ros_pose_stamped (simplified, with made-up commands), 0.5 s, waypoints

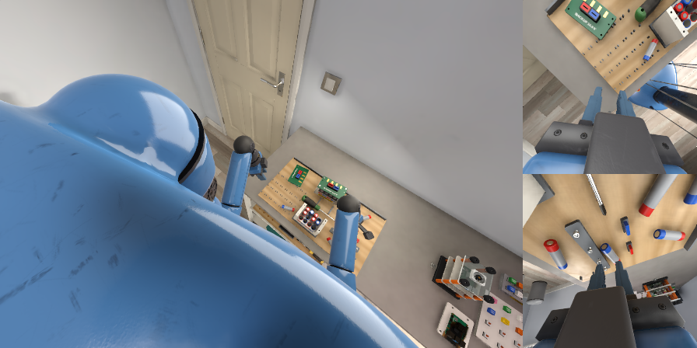R 448 -169 66, 2 -48 -87, 98 -16 11, 22. L 378 294 156, 20 -25 -95, -79 -61 0, 30. Base. Camera 79 43 874, 36 32 -88, 66 -75 0
right_pose: {position: {x: 0.4478, y: -0.1692, z: 0.0660}, orientation: {x: 0.746, y: 0.618, z: -0.152, w: 0.200}}
right_gripper: {position: 0.0217}
left_pose: {position: {x: 0.3781, y: 0.2940, z: 0.1564}, orientation: {x: 0.886, y: -0.434, z: 0.146, w: 0.070}}
left_gripper: {position: 0.0295}
base: {forward: 0.0000, left: 0.0000, turn_left: 0.000}

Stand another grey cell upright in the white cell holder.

right_pose: {position: {x: 0.4497, y: -0.1798, z: 0.0636}, orientation: {x: 0.921, y: 0.362, z: -0.074, w: 0.121}}
left_pose: {position: {x: 0.3781, y: 0.2939, z: 0.1563}, orientation: {x: 0.886, y: -0.434, z: 0.146, w: 0.070}}
base: {forward: 0.0000, left: -0.0001, turn_left: 0.000}
